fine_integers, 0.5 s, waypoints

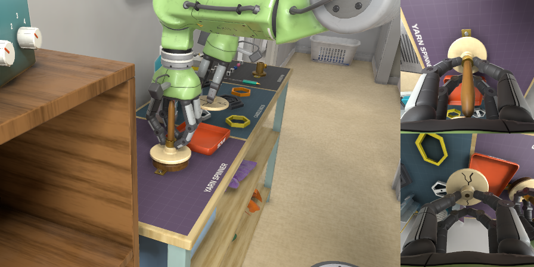R 518 -5 98, 24 9 -97, -36 93 0, 19, tips 18 -17 146, 18 18 146, -18 6 142, -18 -6 142. L 487 150 50, 0 0 -100, 99 15 0, 15, tips 20 15 145, 18 -16 145, -18 -5 145, -18 3 146. Camera 83 694 386, 48 -76 -43, -83 -56 5
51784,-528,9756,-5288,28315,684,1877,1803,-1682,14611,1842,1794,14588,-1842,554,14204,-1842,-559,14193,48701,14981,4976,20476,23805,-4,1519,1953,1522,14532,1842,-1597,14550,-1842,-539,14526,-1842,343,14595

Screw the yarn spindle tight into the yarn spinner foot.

51763,-552,9785,-5338,28314,793,447,1838,-105,13947,1942,-605,13488,-1842,-539,13672,-1842,493,13671,48460,14839,5126,21830,22583,-21,40,1845,-1704,12620,1942,2907,11350,-1842,3757,10930,-1842,-4134,10701
